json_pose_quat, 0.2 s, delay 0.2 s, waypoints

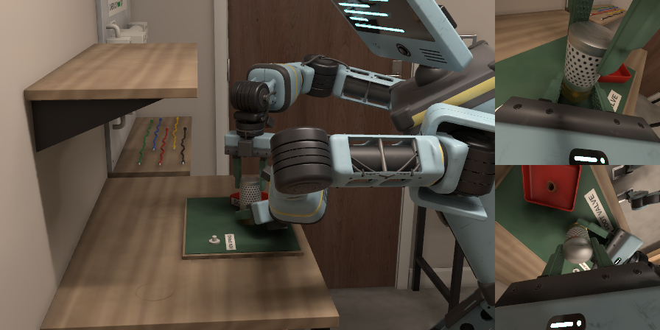R 521 31 956, -1 0 -100, -99 10 1, 49. L 521 32 884, 68 -63 -38, -68 -73 -1, 49. Base. Camera 248 1393 1423, 19 -94 -29, -98 -20 0
{"right": {"position": [0.521, 0.031, 0.956], "rotation": [0.001, 0.669, -0.743, -0.004], "gripper": 0.049}, "left": {"position": [0.521, 0.032, 0.884], "rotation": [0.202, 0.771, -0.307, 0.520], "gripper": 0.049}, "base": [0.000, 0.000, 0.000]}

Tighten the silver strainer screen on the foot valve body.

{"right": {"rotation": [-0.001, 0.714, -0.700, -0.002], "gripper": 0.063}, "left": {"rotation": [0.202, 0.772, -0.304, 0.521], "gripper": 0.039}, "base": [0.000, -0.001, 0.000]}
